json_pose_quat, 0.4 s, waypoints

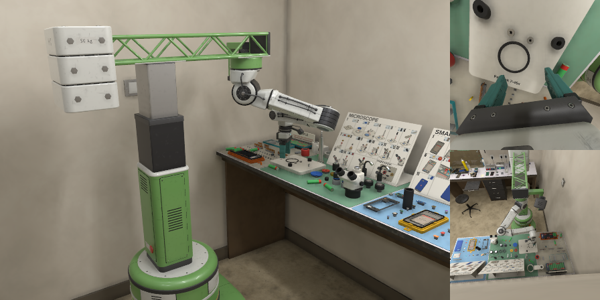R 651 112 64, 0 0 -100, -83 -55 0, 79. Base. Camera -643 -1448 671, 49 83 -28, 86 -51 -3
{"arm": {"position": [0.651, 0.112, 0.064], "rotation": [0.001, -0.881, 0.473, -0.001], "gripper": 0.079}, "base": [0.000, 0.000, 0.000]}

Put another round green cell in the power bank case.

{"arm": {"position": [0.643, -0.055, 0.065], "rotation": [0.001, -0.942, 0.336, 0.001]}}
